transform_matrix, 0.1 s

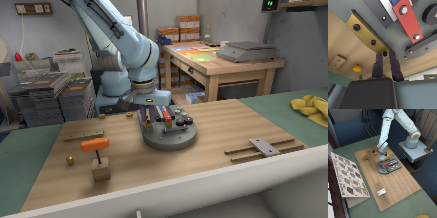R 527 93 78, 0 0 -100, 48 88 0, 15. Camera 1021 46 349, -88 19 -44, 23 97 -4
matrix: -0.877 0.480 -0.003 0.527 0.480 0.877 0.001 0.093 0.003 0.000 -1.000 0.078; gripper: 0.015

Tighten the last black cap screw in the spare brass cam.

matrix: -0.935 0.354 -0.003 0.528 0.354 0.935 0.001 0.093 0.003 0.000 -1.000 0.078
